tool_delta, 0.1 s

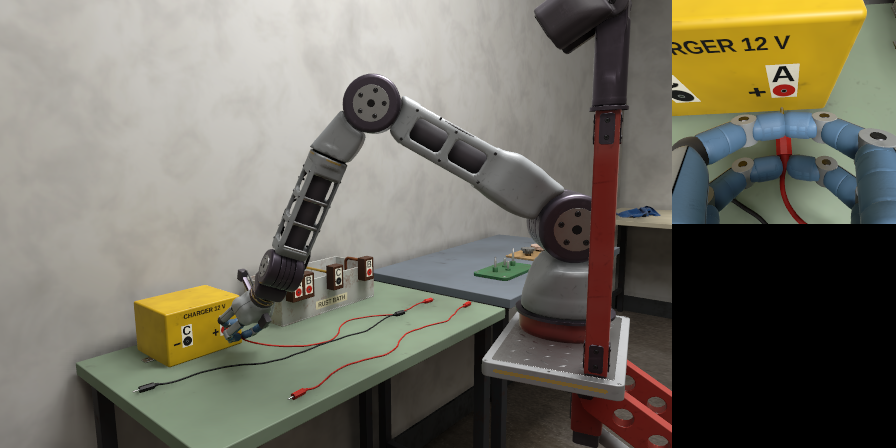R -246 424 1178, -50 69 52, 72 1 69, 0, tips 18 -4 130, 18 5 131, -18 9 131, -18 -9 131. Base. Camera 481, 0 15 99, 100 3 0

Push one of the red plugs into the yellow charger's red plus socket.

R501499501499500501500t500519484i500470473m500471476r500529476 B500500500
